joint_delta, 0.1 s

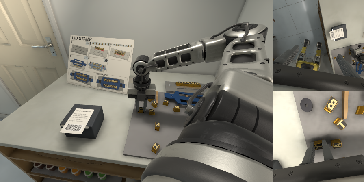R joints 13 101 -29 119 -88 71 -97, 312 -419 892, 0 0 -100, -85 -53 0, 21. L joints 150 -12 -130 45 -16 106 -135, 402 -42 1276, 0 0 -100, 0 -100 0, 110. Torso joints 389. Base. Head -55 35. Camera 91 -72 1279, 47 -67 -58, -82 -58 0

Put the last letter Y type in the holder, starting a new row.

R516520511505529516493491 L500500500501500500500500 B500500500
